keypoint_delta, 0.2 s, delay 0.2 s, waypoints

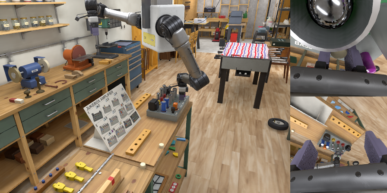R -346 180 1490, 0 100 0, -36 0 93, 94. L 281 720 1584, 0 100 0, 16 0 99, 28. Base. Camera 808, -1 41 91, 100 2 0

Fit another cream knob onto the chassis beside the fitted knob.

R500501500 L499494501504500511500500485 B500500500
